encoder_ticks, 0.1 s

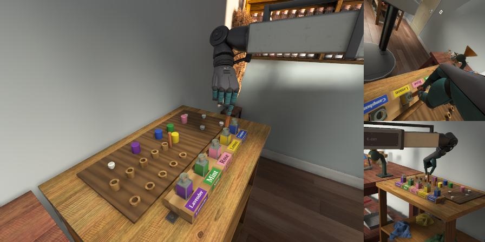R joints 14 87 189 29 -112 -127, 632 -65 151, 0 1 -100, -48 88 1, 0, tips 16 42 122, 16 63 122, 7 33 71, -8 29 64, -17 31 57. Torso joints 684. Camera 498 428 367, 47 -75 -46, -85 -52 -2
2203,3039,189,2376,778,598,0,16,42,122,16,63,122,7,33,71,-8,29,64,-17,31,57,684

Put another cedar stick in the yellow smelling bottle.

2204,3034,194,2383,770,600,0,16,54,116,17,54,121,7,33,71,-8,28,64,-16,31,58,684
